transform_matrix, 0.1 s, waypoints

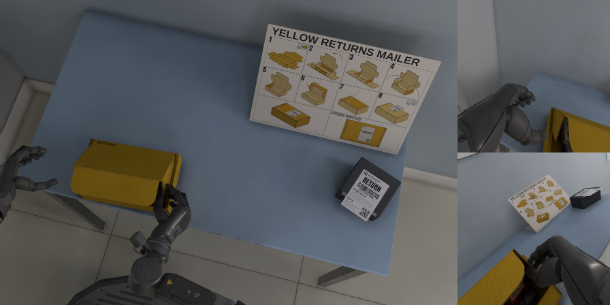R 447 -112 894, 74 53 -41, 59 -81 -1, 3, tips 15 37 124, 22 56 126, 4 54 125, -13 55 121, -27 50 110. L 425 172 943, 51 -52 -68, -78 -62 -10, 64, tips 15 -7 124, 21 -87 126, 4 -86 125, -12 -87 122, -27 -87 109. Base. Camera 189 -330 2082, 31 7 -95, 24 -97 1
right matrix: 0.340 0.585 0.736 0.447 0.238 -0.811 0.535 -0.112 0.910 -0.007 -0.415 0.894; gripper: 0.003; thumb: 0.015 0.037 0.124; index: 0.022 0.056 0.126; middle: 0.004 0.054 0.125; ring: -0.013 0.055 0.121; little: -0.027 0.050 0.110
left matrix: 0.374 -0.776 0.509 0.425 -0.581 -0.623 -0.524 0.172 0.723 -0.100 -0.683 0.943; gripper: 0.064; thumb: 0.015 -0.007 0.124; index: 0.021 -0.087 0.126; middle: 0.004 -0.086 0.125; ring: -0.012 -0.087 0.122; little: -0.027 -0.087 0.109
base: 0.000 0.000 0.000

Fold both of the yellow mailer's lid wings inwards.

right matrix: 0.347 0.586 0.732 0.447 0.238 -0.810 0.535 -0.113 0.907 -0.012 -0.421 0.894; gripper: 0.001; thumb: 0.018 0.050 0.119; index: 0.021 0.046 0.122; middle: 0.004 0.049 0.123
left matrix: 0.359 -0.835 0.417 0.433 -0.689 -0.538 -0.485 0.170 0.629 -0.113 -0.769 0.962; gripper: 0.065; index: 0.021 -0.088 0.125; ring: -0.012 -0.086 0.122; little: -0.027 -0.088 0.109
base: 0.000 0.001 -0.001
